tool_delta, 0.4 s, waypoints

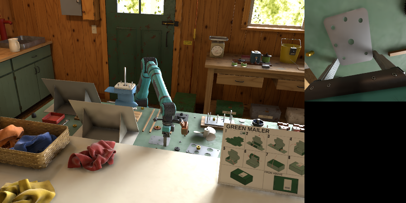R 113 955 1497, 0 100 0, 22 0 97, 101. Base. Camera 967, 1 41 91, 100 -2 0

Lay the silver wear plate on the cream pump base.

R503502478501500504491 B500500500
